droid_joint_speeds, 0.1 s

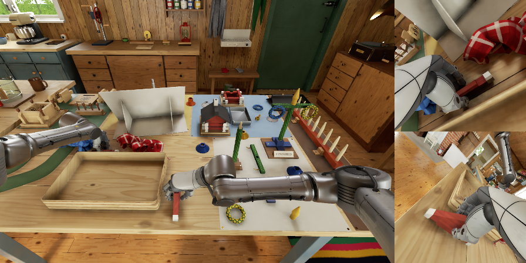R joints 55 38 -80 114 49 -31 3, 518 77 41, 14 24 -96, 1 97 24, 27, tips 15 29 134, 25 72 136, 7 72 135, -11 44 71. L joints 64 54 -83 58 81 -39 24, 788 474 20, -15 2 -99, -99 -2 15, 26, tips 15 -29 134, 26 -72 135, 7 -72 135, -11 -44 71. Torso joints 714. Base. Head 0 38. Camera 144 2 645, 79 0 -62, 0 -100 0

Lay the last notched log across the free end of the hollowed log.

[0.00, 0.00, 0.00, -0.01, 0.01, 0.00, 0.00, 0.74, 0.000, 0.000, 0.000, 0.000, 0.000, 0.000, 0.000, 0.000, 0.000, 0.000, 0.000, 0.000, -0.05, 0.08, -0.15, 0.28, -0.79, 0.23, 0.67, 0.75, 0.000, 0.000, 0.000, 0.000, 0.000, 0.000, 0.000, 0.000, 0.000, 0.000, 0.000, 0.000, 0.000, 0.000, 0.000, 0.00, 0.00, 0.00]
